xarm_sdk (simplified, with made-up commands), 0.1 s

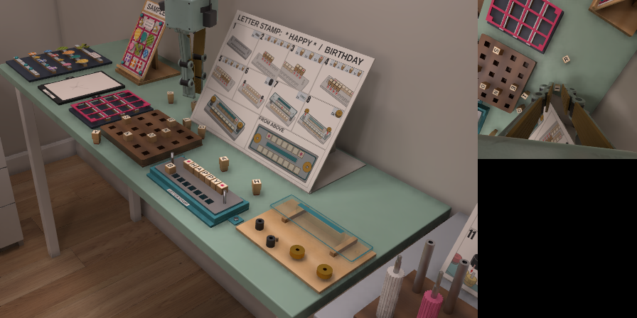R 1013 75 74, 0 0 -100, 94 35 0, 24. Camera 269 -940 615, 57 64 -52, 76 -65 4
arm.set_servo_cartesian([1013.2, 75.1, 74.0, -180.0, 0.0, 110.3])
arm.set_gripper_position(118)

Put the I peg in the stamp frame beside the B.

arm.set_servo_cartesian([1013.7, 75.0, 61.7, -180.0, 0.0, 109.8])
